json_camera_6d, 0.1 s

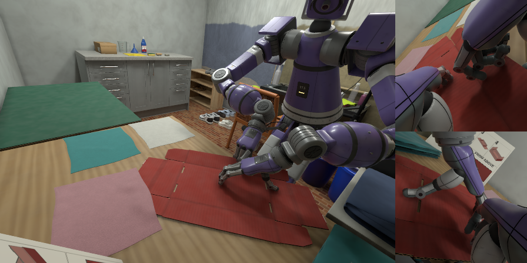R 165 125 652, -20 93 30, -57 14 -81, 29, tips 15 17 107, 16 78 107, 6 44 74, -10 40 66. L 157 174 579, -10 88 47, 97 18 -13, 96, tips 15 37 105, 21 -130 107, 5 -130 108, -13 -131 104. Base. Camera 406, 8 -88 -46
{"right": {"position": [0.165, 0.125, 0.652], "rotation": [0.797, 0.335, -0.502, -0.569, 0.136, -0.811], "gripper": 0.029, "thumb": [0.015, 0.017, 0.107], "index": [0.016, 0.078, 0.107], "middle": [0.006, 0.044, 0.074], "ring": [-0.010, 0.040, 0.066]}, "left": {"position": [0.157, 0.174, 0.579], "rotation": [0.202, -0.439, 0.875, 0.974, 0.184, -0.133], "gripper": 0.096, "thumb": [0.015, 0.037, 0.105], "index": [0.021, -0.130, 0.107], "middle": [0.005, -0.130, 0.108], "ring": [-0.013, -0.131, 0.104]}, "base": [0.000, 0.000, 0.000]}

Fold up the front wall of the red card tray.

{"right": {"position": [0.165, 0.125, 0.652], "rotation": [0.797, 0.335, -0.502, -0.569, 0.138, -0.811], "gripper": 0.029, "thumb": [0.015, 0.015, 0.105], "index": [0.016, 0.078, 0.107], "middle": [0.006, 0.044, 0.074], "ring": [-0.010, 0.040, 0.066]}, "left": {"position": [0.160, 0.164, 0.571], "rotation": [0.210, -0.432, 0.877, 0.974, 0.174, -0.148], "gripper": 0.096, "thumb": [0.015, 0.037, 0.104], "index": [0.021, -0.129, 0.107], "middle": [0.005, -0.126, 0.110], "ring": [-0.013, -0.131, 0.105]}, "base": [0.000, 0.000, 0.000]}
